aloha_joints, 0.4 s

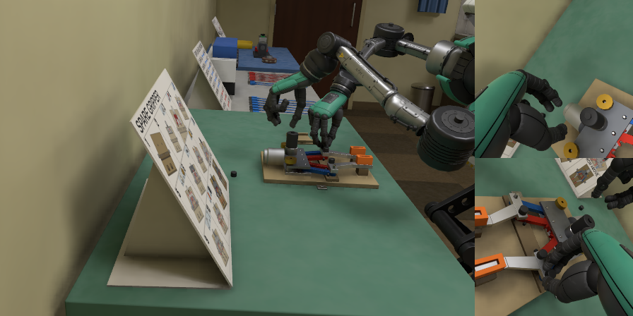R joints 119 54 -109 121 77 -48 34, 491 -79 55, -1 1 -100, 77 64 0, 7, tips 16 35 124, 24 55 125, 6 60 125, -10 43 56, -22 42 51. L joints 88 22 -59 87 55 -82 30, 616 4 132, 0 -1 -100, -90 43 0, 25, tips 15 -27 124, 24 -67 125, 6 -67 125, -10 -40 66, -21 -39 60. Torso joints 180. Base. Camera 745 1142 446, -1 -94 -35, -100 -1 5
[1.537, 0.380, -1.031, 1.519, 0.965, -1.433, 0.526, 0.26, 0.015, -0.027, 0.124, 0.024, -0.067, 0.125, 0.006, -0.067, 0.125, -0.010, -0.040, 0.066, -0.021, -0.039, 0.060, 2.083, 0.935, -1.905, 2.109, 1.341, -0.837, 0.601, 0.08, 0.016, 0.035, 0.124, 0.024, 0.055, 0.125, 0.006, 0.060, 0.125, -0.010, 0.043, 0.056, -0.022, 0.042, 0.051, 0.180, 0.000, 0.000, 0.000]

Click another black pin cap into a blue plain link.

[1.569, 0.254, -1.112, 1.140, 0.762, -1.367, 0.770, 0.26, 0.014, -0.027, 0.124, 0.024, -0.067, 0.125, 0.006, -0.067, 0.125, -0.010, -0.040, 0.066, -0.021, -0.039, 0.060, 2.109, 0.940, -1.899, 2.109, 1.380, -0.848, 0.575, 0.20, 0.016, 0.029, 0.124, 0.024, 0.064, 0.125, 0.007, 0.066, 0.125, -0.010, 0.042, 0.057, -0.022, 0.041, 0.053, 0.178, 0.000, 0.000, 0.000]
